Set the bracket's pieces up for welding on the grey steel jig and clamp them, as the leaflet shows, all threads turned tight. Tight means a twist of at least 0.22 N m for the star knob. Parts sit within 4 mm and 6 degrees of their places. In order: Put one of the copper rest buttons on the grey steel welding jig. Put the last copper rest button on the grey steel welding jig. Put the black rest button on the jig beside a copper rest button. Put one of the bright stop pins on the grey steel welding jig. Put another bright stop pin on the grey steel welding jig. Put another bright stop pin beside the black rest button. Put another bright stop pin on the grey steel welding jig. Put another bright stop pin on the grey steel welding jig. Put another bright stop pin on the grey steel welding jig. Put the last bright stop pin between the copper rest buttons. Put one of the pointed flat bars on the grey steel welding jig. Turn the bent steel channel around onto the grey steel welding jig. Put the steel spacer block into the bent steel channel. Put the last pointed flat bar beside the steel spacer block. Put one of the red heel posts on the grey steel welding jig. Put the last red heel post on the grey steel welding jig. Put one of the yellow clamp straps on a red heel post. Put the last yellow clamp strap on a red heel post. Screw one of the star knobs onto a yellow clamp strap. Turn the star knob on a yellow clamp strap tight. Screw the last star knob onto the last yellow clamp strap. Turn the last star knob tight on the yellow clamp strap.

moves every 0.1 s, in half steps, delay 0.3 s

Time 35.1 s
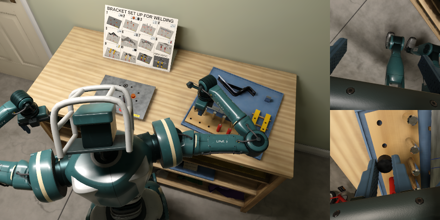C557 R545771425500600499544501590022e587725361 L368764395500600499595501530110e323719336

R392496558502496501500
R392496560502494499500
R392496560500494500500
R392496560501494502500
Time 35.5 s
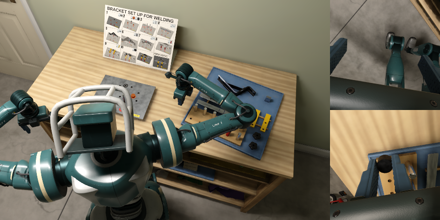C557 R521770438500600499540501592022e582725390 L368764395499600499595501530110e323719336

R394496559502494501500e413494587 Le499500498
R392494560502494501500
R392494560502494499500
R393496562500494500500
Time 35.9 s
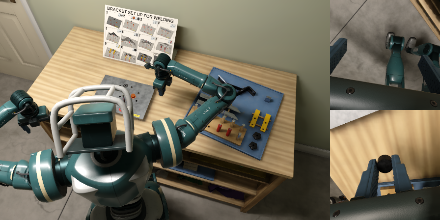C557 R498770452500600499536501593022e566726415 L368764395499600499595501530110e323719336

R395496561501494502500
R395496561502494501500
R396502559502494501500
R411528553
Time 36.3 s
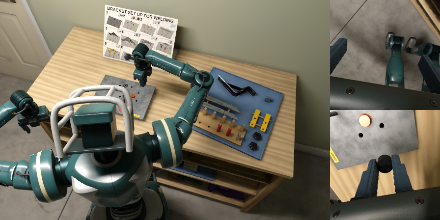C557 R474769465501600498532502595022e543724432 L368764395499600499595501530110e323719336

R433556542502496499500
R463572525
R487574512
R500560506
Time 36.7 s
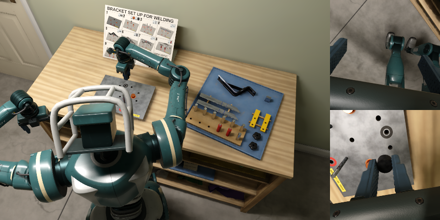C557 R453772477500600498529501596022e519724439 L368764395500600499595501530110e323719336

R502540501
R502520499
hold
hold
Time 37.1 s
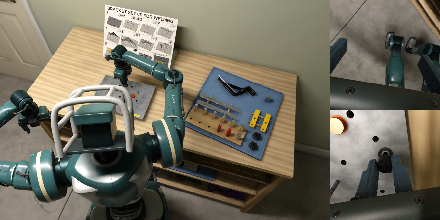C557 R449787479501600499528501596022e512731439 L368764395500600499595501530110e323719336

hold
hold
hold
R502500499
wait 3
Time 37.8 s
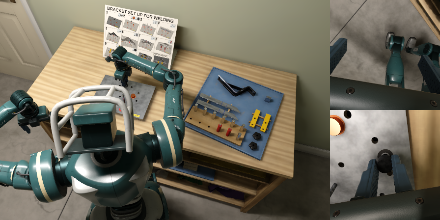C557 R450788479500600499528501596022e513732439 L368764395500600499595501530110e323719336

R500502500501500502500
R501506502
R501510502
R498512501
R498516501
